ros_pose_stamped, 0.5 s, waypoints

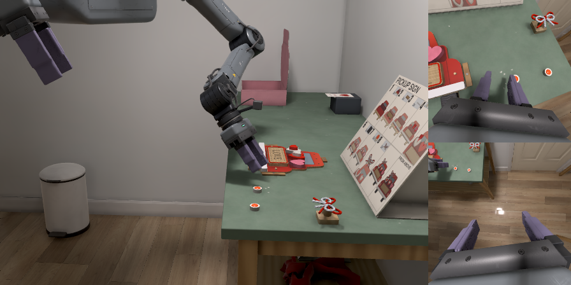R 353 -401 361, 32 30 -90, 70 -71 1, 94. L 423 135 58, 62 7 -78, 11 -99 -1, 37. Camera 953 -817 456, -55 78 -30, 82 58 0
right_pose: {position: {x: 0.3526, y: -0.4006, z: 0.3611}, orientation: {x: -0.901, y: -0.372, z: -0.209, w: 0.079}}
right_gripper: {position: 0.0940}
left_pose: {position: {x: 0.4231, y: 0.1353, z: 0.0577}, orientation: {x: -0.943, y: -0.049, z: -0.328, w: 0.021}}
left_gripper: {position: 0.0370}

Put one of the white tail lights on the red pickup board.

right_pose: {position: {x: 0.3527, y: -0.4007, z: 0.3612}, orientation: {x: -0.900, y: -0.373, z: -0.210, w: 0.080}}
left_pose: {position: {x: 0.4497, y: 0.0918, z: 0.0422}, orientation: {x: -0.944, y: -0.016, z: -0.328, w: 0.006}}
left_gripper: {position: 0.0340}
